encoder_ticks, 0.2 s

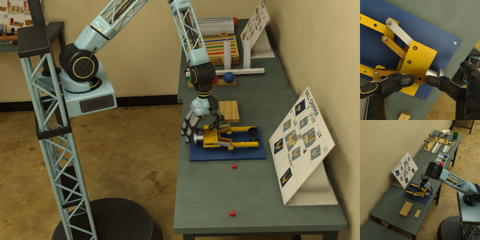R joints -11 48 -46 125 66 36 95, 524 -237 79, 1 0 -100, -100 0 -1, 22, tips 0 -24 157, 30 97 175, 0 21 159, -30 96 175. Torso joints 618. Camera -23 -1739 1113, 24 82 -52, 95 -32 -7
1925,2597,1528,3470,2801,2458,3132,22,0,-24,157,30,97,175,0,21,159,-30,96,175,618

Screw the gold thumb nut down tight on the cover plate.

1895,2625,1490,3467,2834,2496,3365,7,0,-23,157,30,95,176,0,14,157,-30,95,176,618
